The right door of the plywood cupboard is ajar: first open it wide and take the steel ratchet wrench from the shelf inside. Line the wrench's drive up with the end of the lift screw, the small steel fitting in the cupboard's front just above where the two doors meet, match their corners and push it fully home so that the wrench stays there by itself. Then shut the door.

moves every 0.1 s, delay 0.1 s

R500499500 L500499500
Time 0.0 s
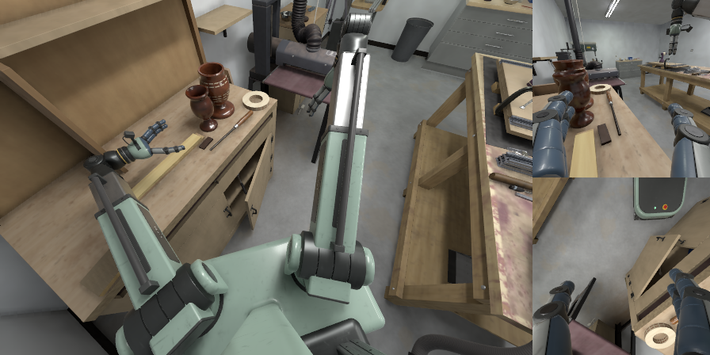C557 R560605398500600500403500474126t500425646i512574647m488574647e556555376 L409621378576507564564509423126t500575645i512426647m488426647e380615320

R500500500
R500501500
R500503500e500504500 Le500500500
R500506500
R500508500e500509500 L500499500e500501500
R500510500e500511500 Le500502500
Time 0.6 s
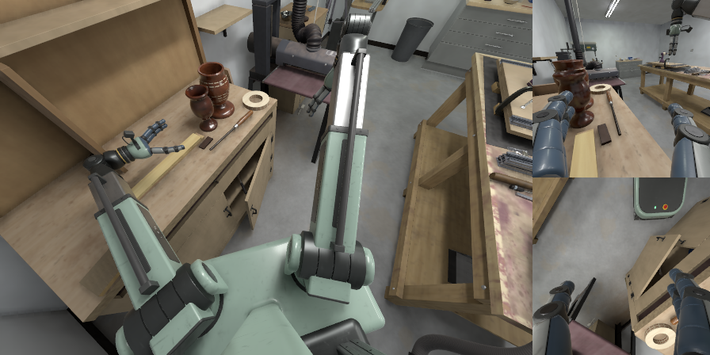C557 R560606398500600500403500474126t500425646i512574647m488574647e556555376 L409621378576507564564509424126t500575645i512426647m488426647e380615320

R500513500e500514500 Le500503500
R500515500e500516500 Le500503500
R500517500e500517500 L500498500e500503500
R500519500e500520500 Le500503500
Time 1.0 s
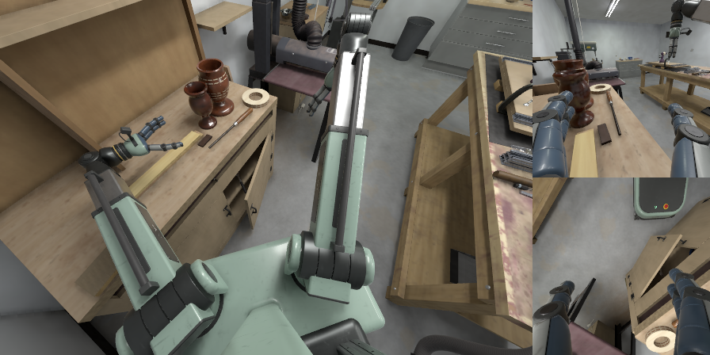C558 R558609399500600500403500474126t500425646i512574647m488574647e554559377 L406619379576507564563509423126t500575645i512426647m488426647e377614322

R500521500e500522500 Le500504500
R500523500e500524500 Le500505500
R500524500e500525500 Le500505500
R500526500e500527500 Le500505500
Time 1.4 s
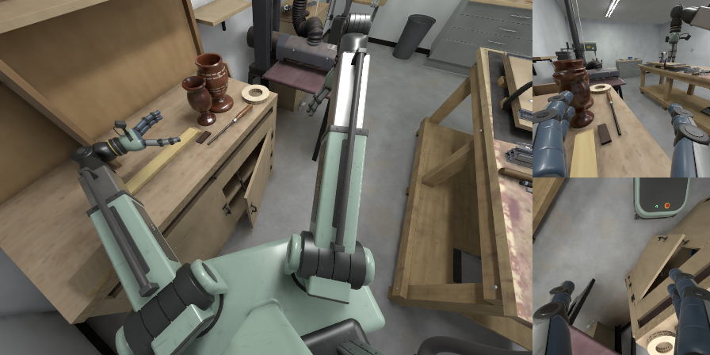C557 R560611404500600500404500474126t500425646i512574647m488574647e555562382 L408615383576507565564509424126t500575645i512426647m488426647e379611325

R500528500e500528499 Le500505500
R500529499e500530499 Le500505500
R500530500e500530499 Le500505500
R500531500e500531500 Le500506500
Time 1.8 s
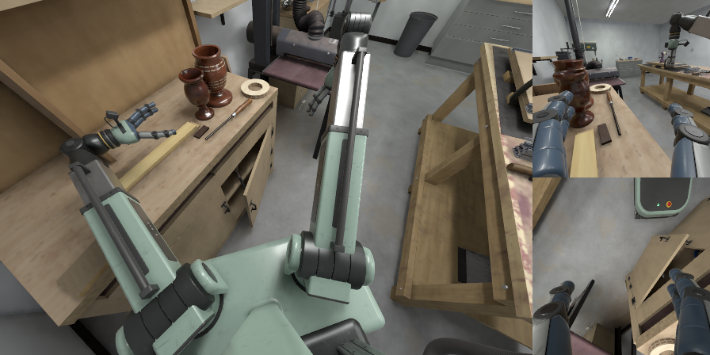C559 R562615396500600500403500474126t500425646i512574647m488574647e558566374 L411610376577507564563509423126t500575645i512426647m488426647e381608319

R500531500e500532500 Le500506500
R500532500e500532500 Le500506500
R500532500e500533500 Le499506501
R500532500e500533500 Le499506501
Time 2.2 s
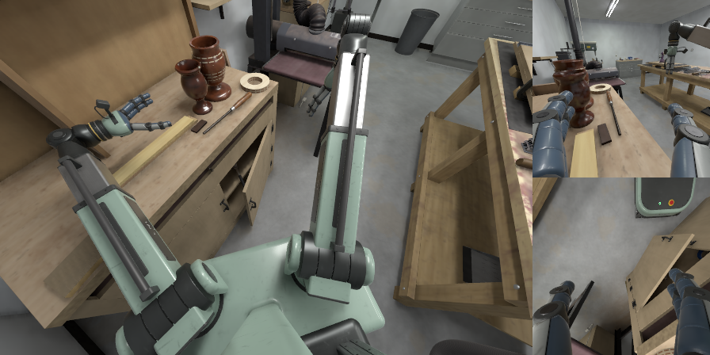C557 R557611401500600500404500474126t500425646i512574647m488574647e553561379 L405596380576507565564509424126t500575645i512426647m488426647e376595323

R500532500e500533500 Le499506501
R500532499e500532499 Le500506500
R500531499e500532500 Le500506500
R500530500e500531500 Le499506501
